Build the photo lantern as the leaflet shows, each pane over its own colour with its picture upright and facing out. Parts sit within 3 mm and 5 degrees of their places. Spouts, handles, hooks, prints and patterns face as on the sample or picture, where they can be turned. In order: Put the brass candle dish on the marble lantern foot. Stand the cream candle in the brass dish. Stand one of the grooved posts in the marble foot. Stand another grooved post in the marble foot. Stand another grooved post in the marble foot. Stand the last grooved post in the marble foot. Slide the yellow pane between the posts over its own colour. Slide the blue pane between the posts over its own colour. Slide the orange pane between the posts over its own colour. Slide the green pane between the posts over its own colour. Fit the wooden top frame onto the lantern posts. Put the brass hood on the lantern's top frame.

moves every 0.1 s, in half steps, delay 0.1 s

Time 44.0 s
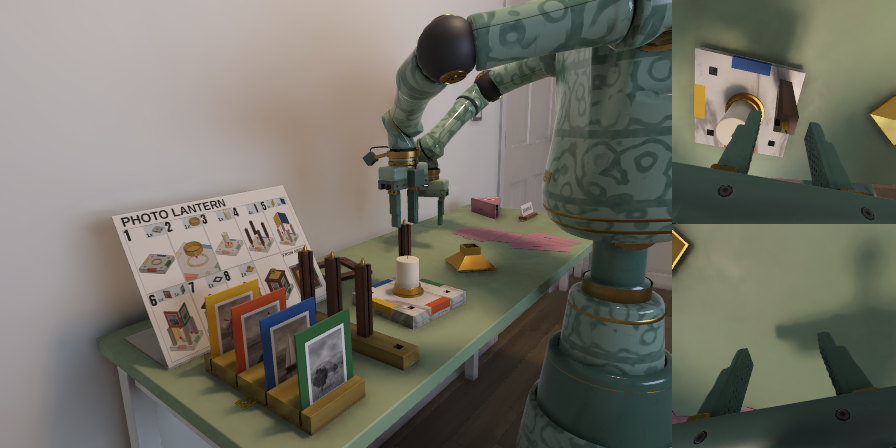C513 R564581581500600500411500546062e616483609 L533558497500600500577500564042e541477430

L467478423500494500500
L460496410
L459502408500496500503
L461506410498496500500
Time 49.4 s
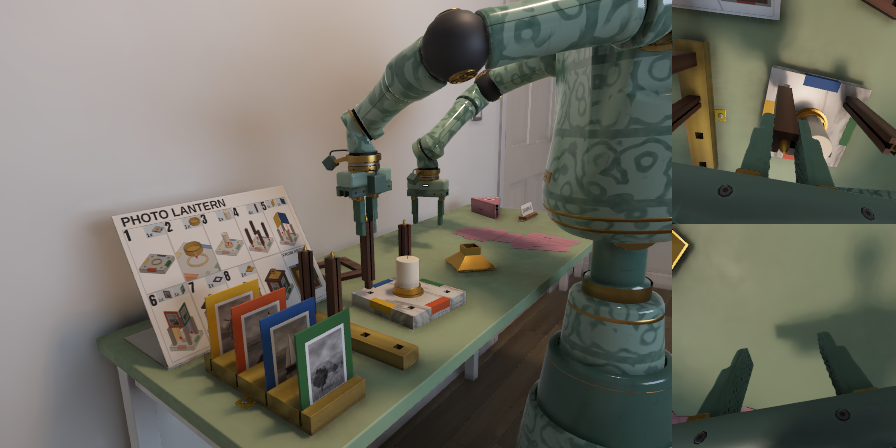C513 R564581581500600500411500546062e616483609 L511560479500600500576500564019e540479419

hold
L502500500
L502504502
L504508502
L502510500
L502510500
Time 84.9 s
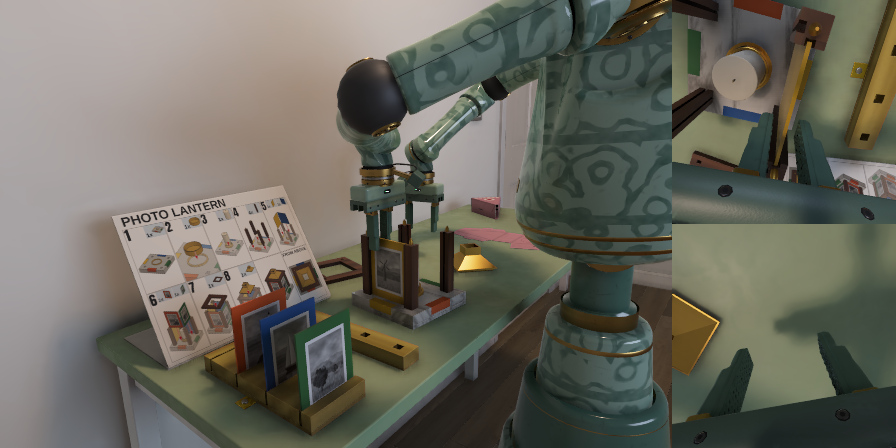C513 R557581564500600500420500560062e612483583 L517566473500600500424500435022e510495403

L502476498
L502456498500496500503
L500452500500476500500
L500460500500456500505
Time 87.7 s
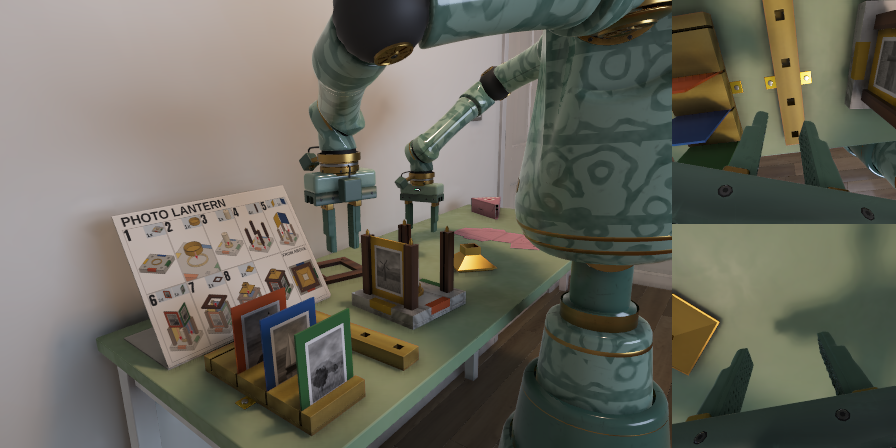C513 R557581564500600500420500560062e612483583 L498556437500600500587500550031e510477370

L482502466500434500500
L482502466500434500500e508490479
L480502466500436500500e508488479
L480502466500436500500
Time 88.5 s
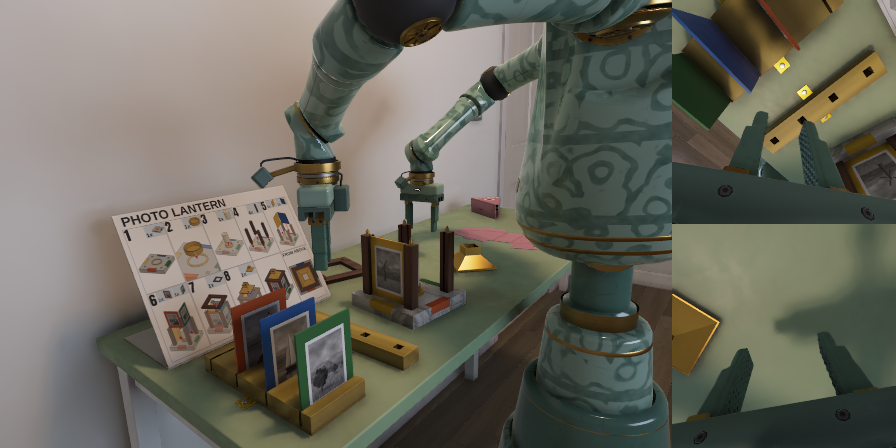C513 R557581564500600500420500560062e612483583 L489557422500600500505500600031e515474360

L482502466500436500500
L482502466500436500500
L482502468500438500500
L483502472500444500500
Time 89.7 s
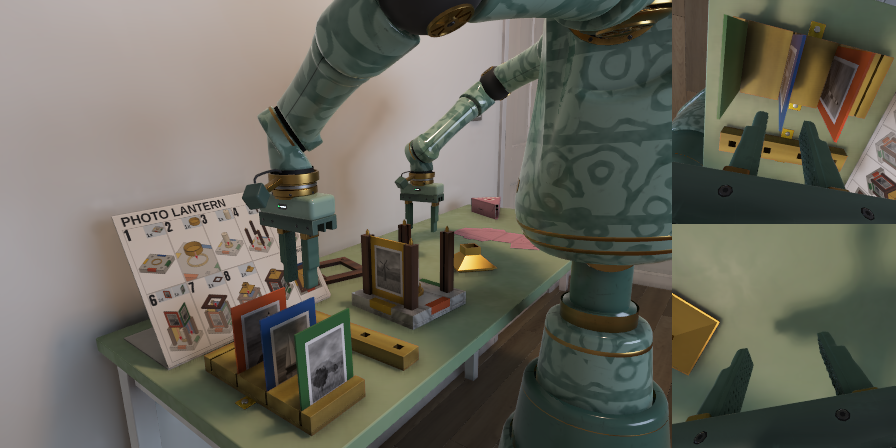C513 R557581564500600500420500560062e612483583 L482561409500600500427500568031e518474354

L500544500
L500528502
L502516500
hold
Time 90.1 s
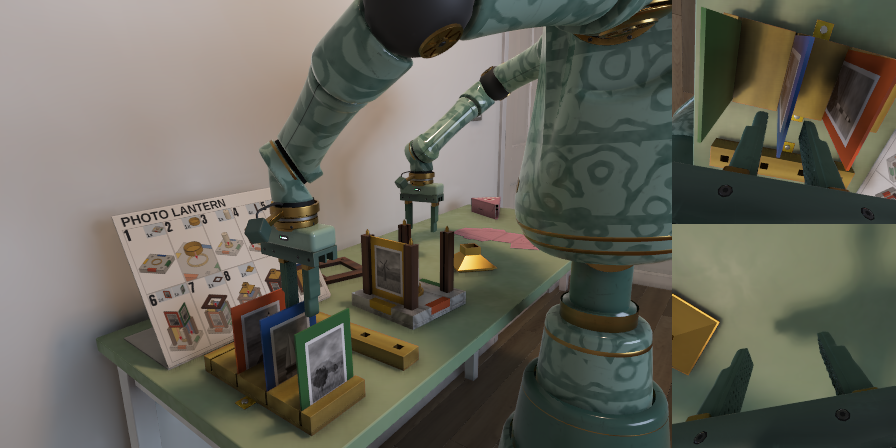C513 R557581564500600500420500560062e612483583 L482570409500600500426500567031e516478358

L500502500
L500500500500500500469
hold
hold
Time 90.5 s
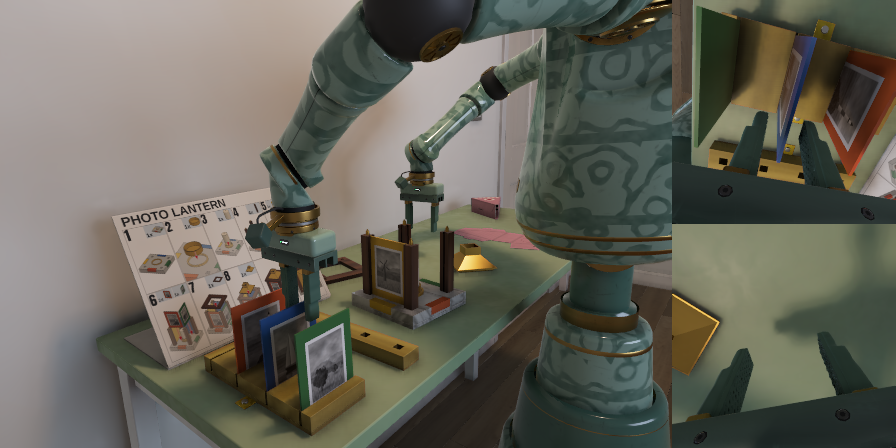C513 R557581564500600500420500560062e612483583 L482571409500600500426500567019e516478358

hold
hold
hold
L500474502
L500446502
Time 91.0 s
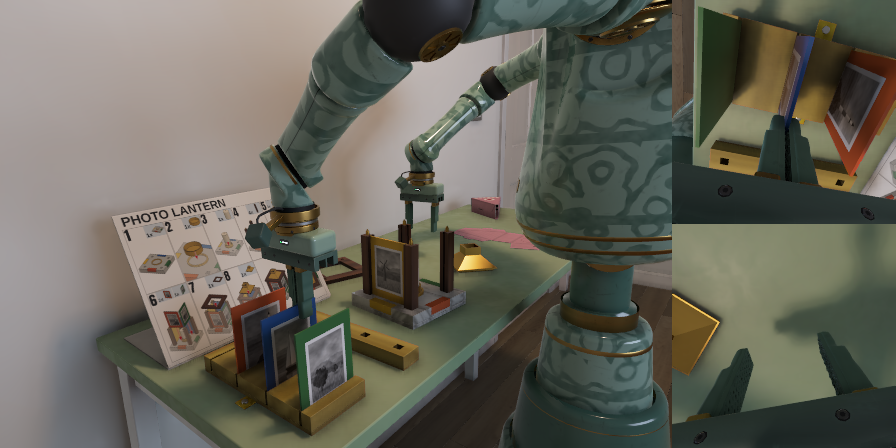C513 R557581564500600500420500560062e612483583 L482571409501600500426501567002e516478358

L498422500
L498404500
L502396498
L502394498
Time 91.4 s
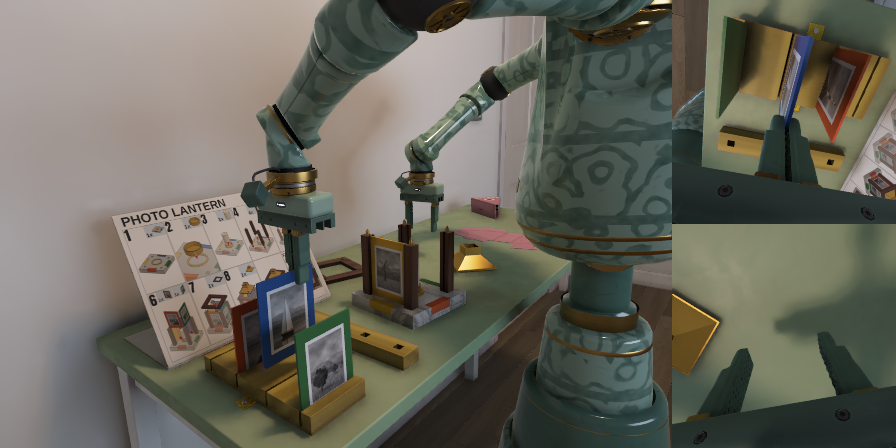C513 R557581564500600500420500560062e612483583 L482555409500600500426500567002e518472353

L502394504
L507400509498504500500
L512432521498526500500
L518468534498550498500
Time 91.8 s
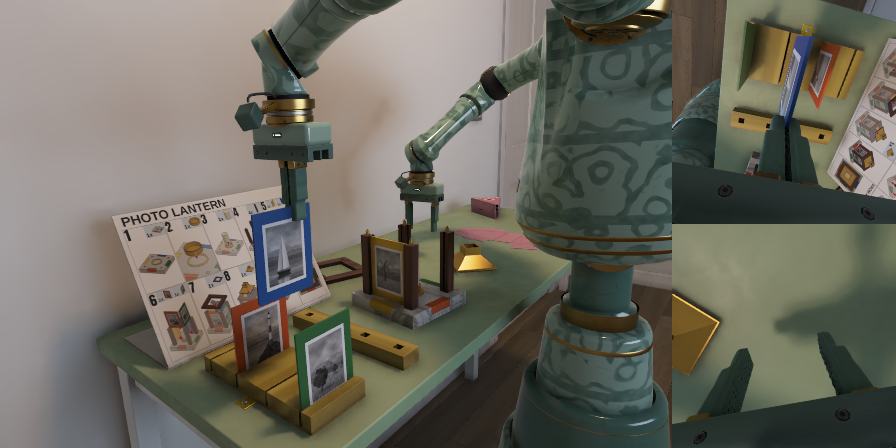C513 R557581564500600500420500560062e612483583 L483533410499600500427499568002e521463350

L523488546500562498500
L526496551500564500500
L528500553500564500500e480496533
L528498553500566500500
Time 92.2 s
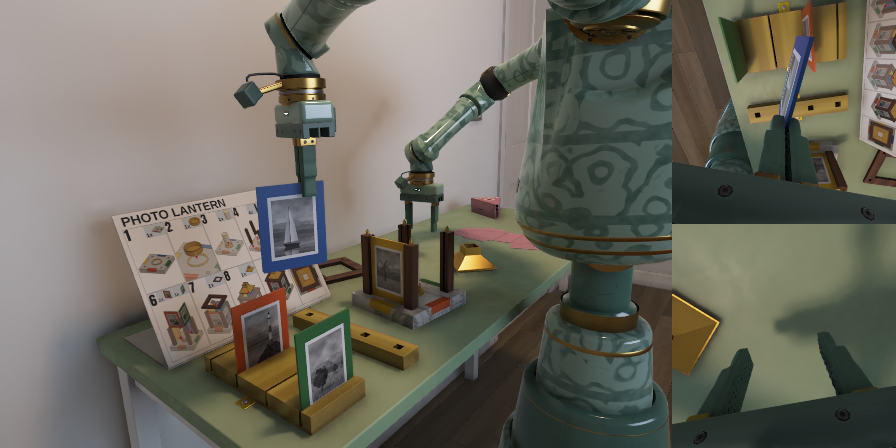C513 R557581564500600500420500560062e612483583 L487528419500600500462500593002e517462355

L528498553500566500500
L528498551500564500500
L528498551502564500500
L528498553502564500500
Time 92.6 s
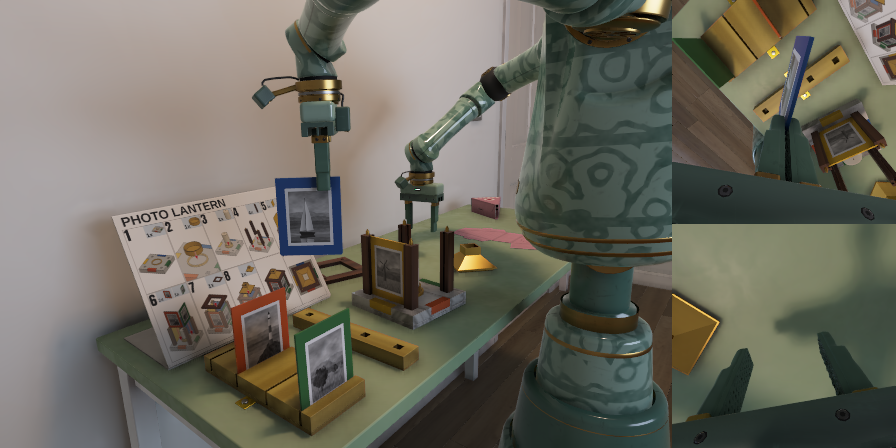C513 R557581564500600500420500560062e612484583 L493528431500600499512501599002e513462363

L528498553500566500500
L528498553500566500500
L526498551500564500500
L526498551500564500500
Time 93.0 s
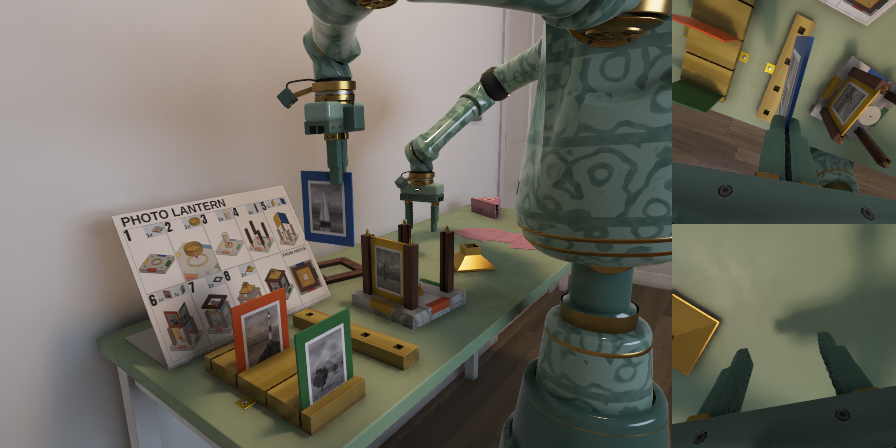C513 R557581564500600500420500560062e612484583 L498528443500600499559500581002e509464373

L526498551502564500500
L528498553502564500500
L528498553500566502500
L526498553500566502500
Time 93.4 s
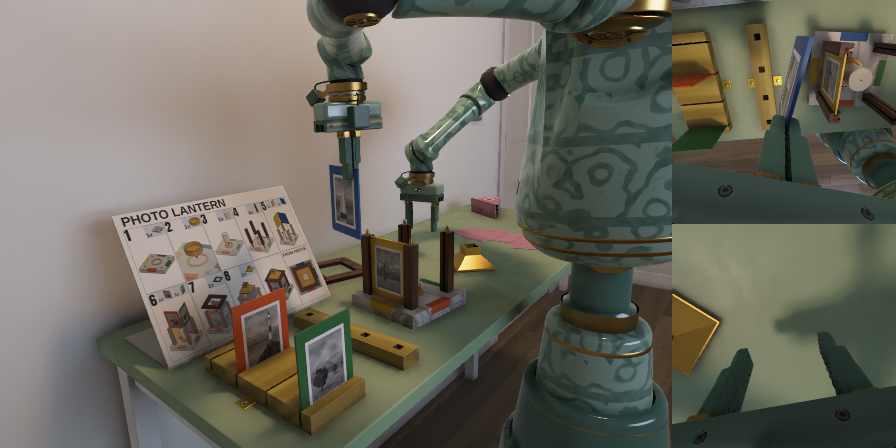C513 R557581564500600500420500560062e612484583 L504528455501600500590500543002e506466384

L526498551502564500500
L528498551502564500500
L528498551500564500500
L528498553500566500500
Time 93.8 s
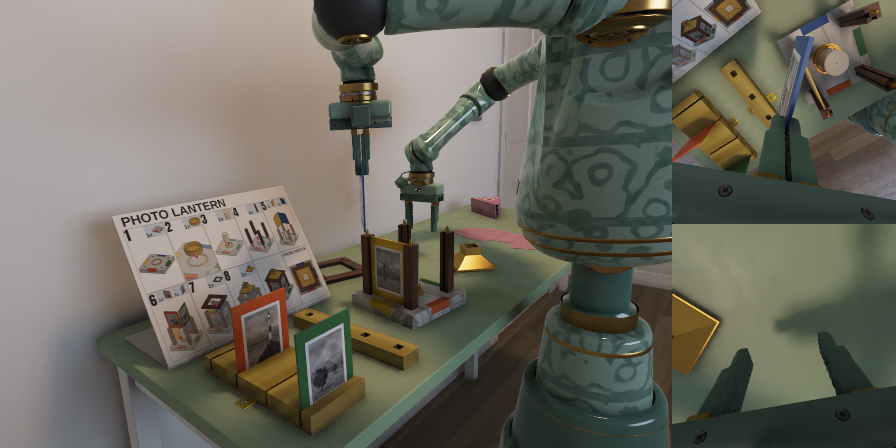C513 R557581564500600500420500560062e612484583 L510528467500600500600500494002e505469395

L526498553502566500500
L526498551502564502500
L526498547502562502500
L521498540502556500500
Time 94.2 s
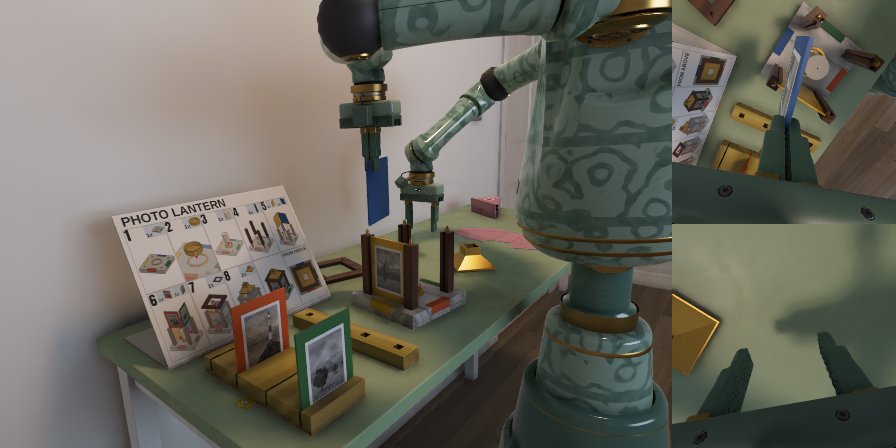C513 R557581564500600500420500560062e612484583 L515528479500600499584500446002e506472408

L513510523500536500500e509526523
L505518506500516500500
L500514498
L500506498
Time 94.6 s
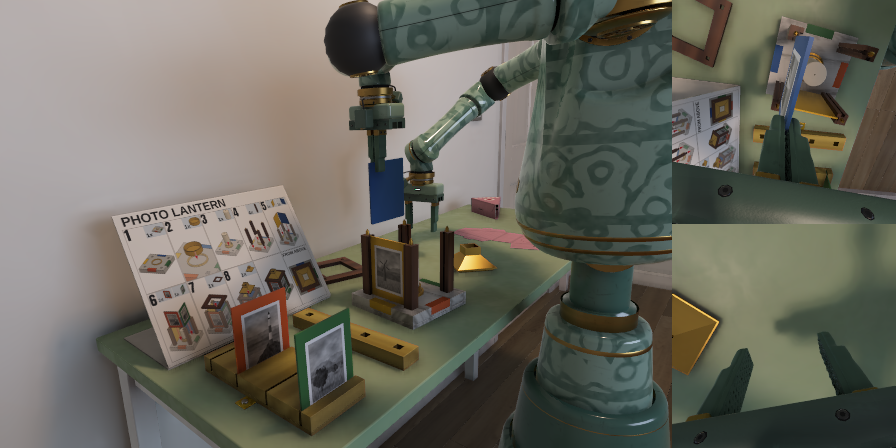C513 R557581564500600500420500560062e612483583 L518530485500600499565499424002e507477414

hold
L502498500
hold
hold
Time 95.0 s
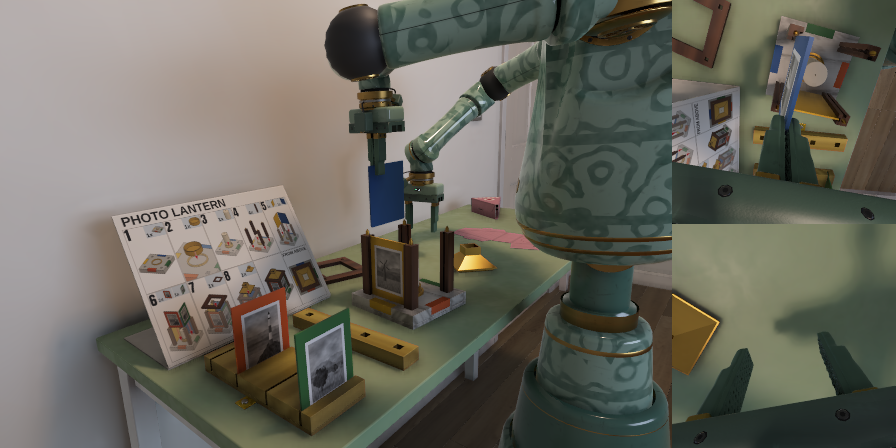C513 R557581564500600500420500560062e612483583 L518530485500600499565499424002e507478414

L500500500500502502500
L498504504498502504500
L500508504498502504500
L500510502
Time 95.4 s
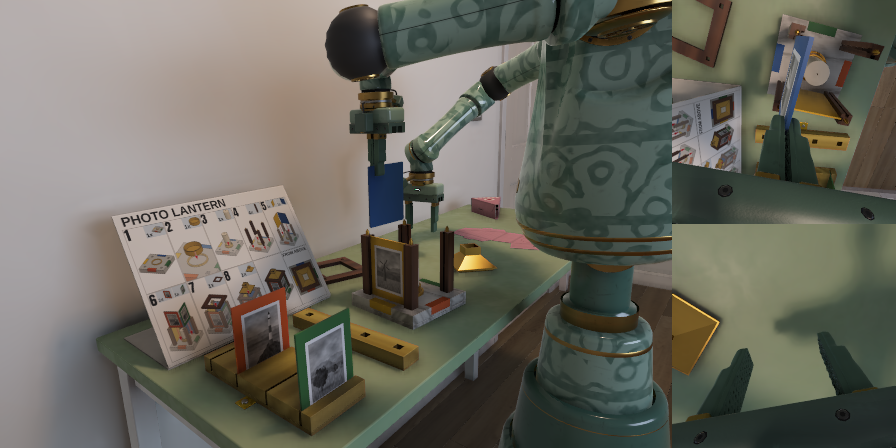C513 R557581564500600500420500560062e612483583 L518531485498600499564500423002e507478414

L502510498
L500508498
L500510500
L502510500
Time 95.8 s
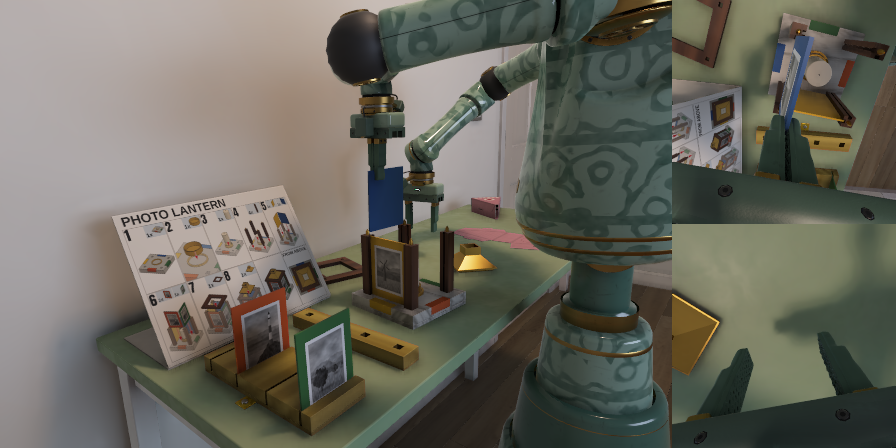C513 R557581564500600500420500560062e612483583 L517533485498600499564500423002e508479415

L502510500
L500510500
L500506500
hold
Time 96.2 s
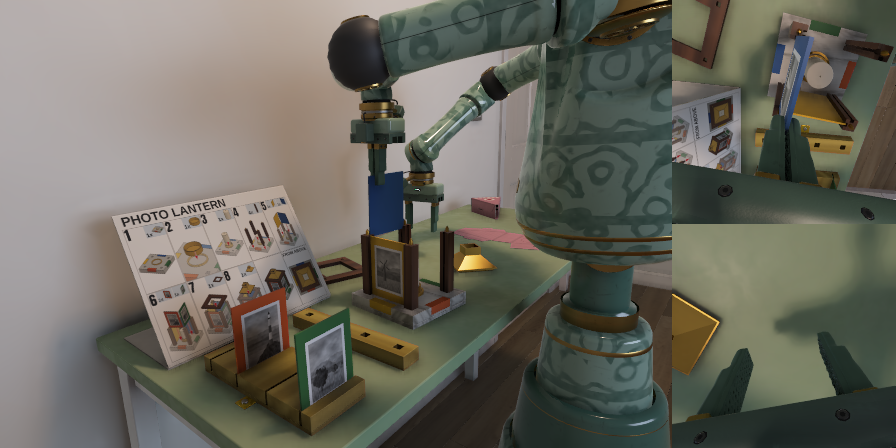C513 R557581564500600500420500560062e612483583 L518536485498600499564500423002e508481415

hold
L502520498
L502542498
L500552500
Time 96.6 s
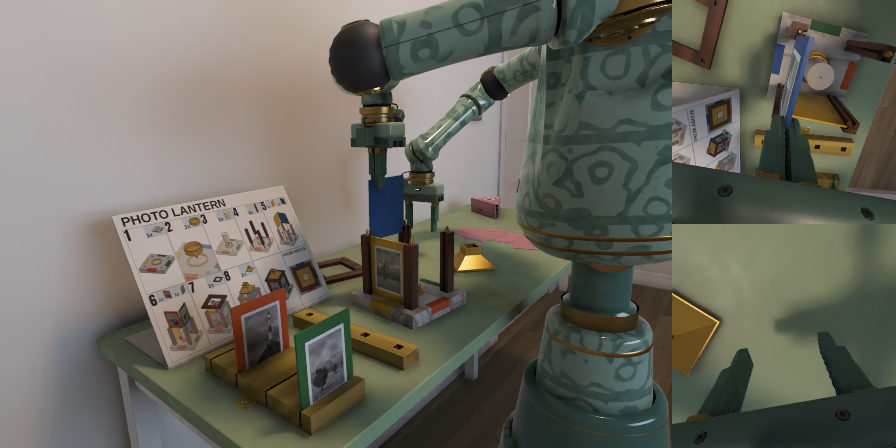C513 R557581564500600500420500560062e612483583 L518539485498600499564500423002e508482415

L500556500
L502558500502498500500
L502558500
L502556498
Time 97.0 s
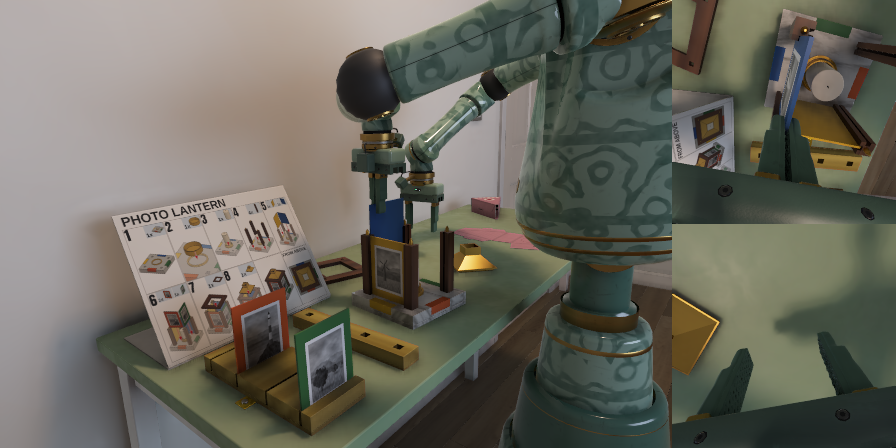C513 R557581564500600500420500560062e612483583 L518552485498600499565500424002e510491414

L502554498
L502548500
L500538500
L500524500
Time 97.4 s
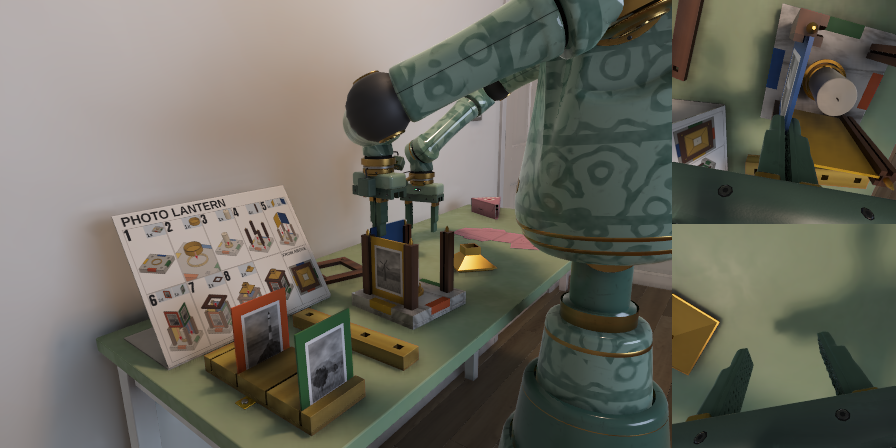C513 R557581564500600500420500560062e612483583 L518564485498600499565500424002e513498414

L500516500
hold
L502504498500498500500
hold
hold
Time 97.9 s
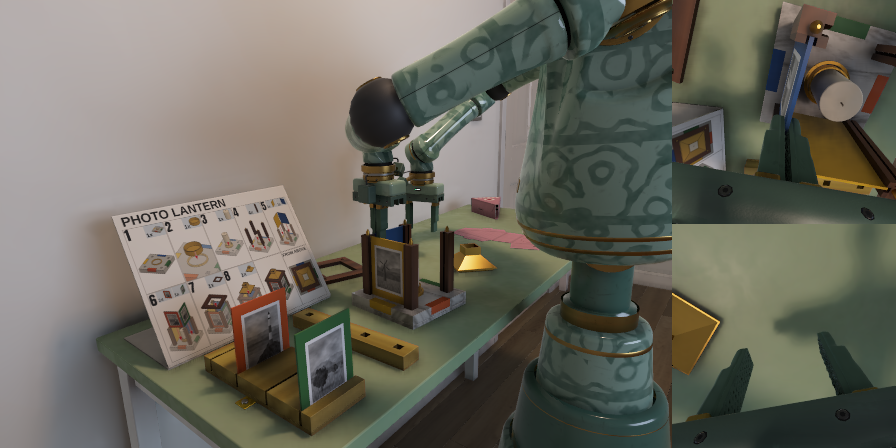C513 R557581564500600500420500560062e612483583 L518566485498600499565501424002e514500414

L500502500
L500498500500500500520
hold
hold
hold
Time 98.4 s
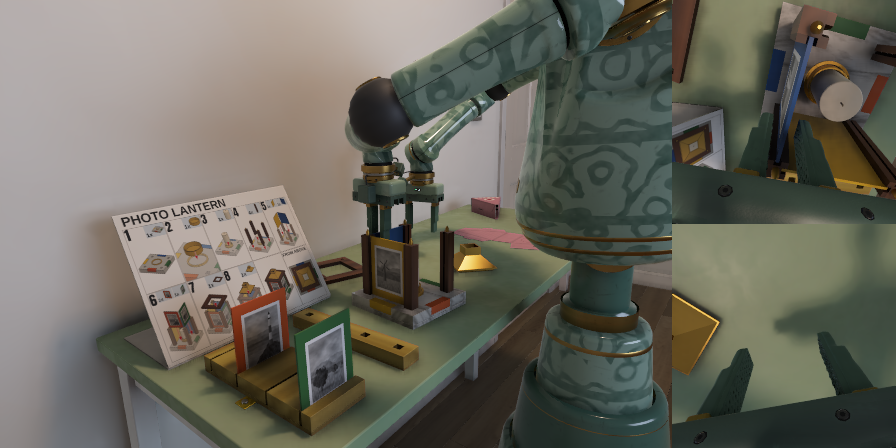C513 R557582564500600500420500560062e612483583 L518566485498600499565500424022e514500415

L502494498
L502474498
L498454496500500500508
L484444480500498500500
